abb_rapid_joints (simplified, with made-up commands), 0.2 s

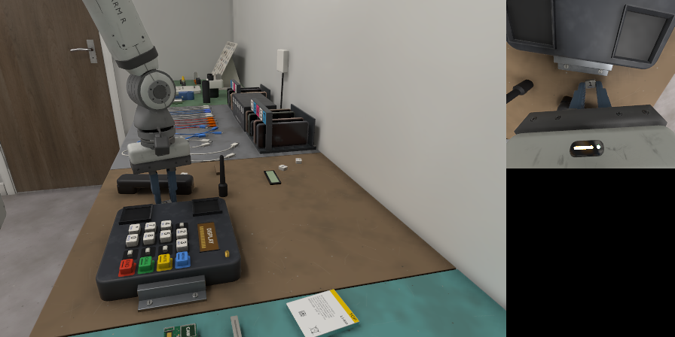R joints -14 32 128 1 20 103, 456 100 18, 0 1 -100, -100 -1 0, 20. Torso joints 488. Base. Camera 370 -506 339, 39 83 -40, 90 -43 0
MoveAbsJ [-14.0,32.2,127.8,1.1,19.6,102.6], v10, fine, tool0;
g_MoveTo 19.8;
Set_torso [487.8];
Set_base [0.0,0.0,0.0];

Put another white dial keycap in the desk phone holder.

MoveAbsJ [-14.1,32.2,127.7,0.6,19.8,103.1], v10, fine, tool0;
g_MoveTo 15.9;
Set_base [0.1,0.0,0.0];
